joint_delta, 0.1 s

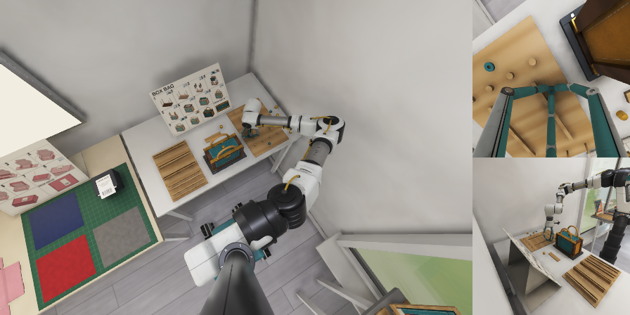R joints 58 67 -84 107 70 -71 13, 491 -392 12, 1 0 -100, 87 50 0, 16, tips 0 -13 200, 13 7 199, -13 7 199. Torso joints 440. Base. Camera 28 -38 1133, 31 -18 -93, -50 -87 0

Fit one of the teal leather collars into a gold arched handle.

R500500500499500501500484t500505500i497498500m504498500 B500500500
